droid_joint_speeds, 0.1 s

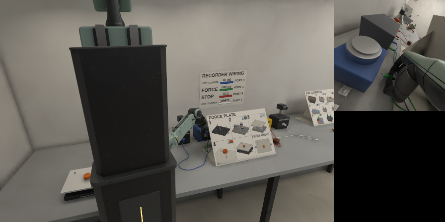R joints 61 18 95 -16 -81 37, 343 -555 859, 11 0 -99, -14 -99 -2, 1, tips 22 41 128, 24 68 130, 8 54 76, -14 51 67. Torso joints 647. Base. Camera -604 28 1480, 90 -27 -34, -30 -95 -3

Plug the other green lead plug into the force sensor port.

[-0.03, 0.02, -0.05, -0.03, -0.01, 0.13, 1.00, 0.000, 0.000, 0.000, 0.000, 0.000, 0.000, 0.000, 0.000, 0.000, 0.000, 0.000, 0.000, 0.000, 0.000, 0.000, 0.00]
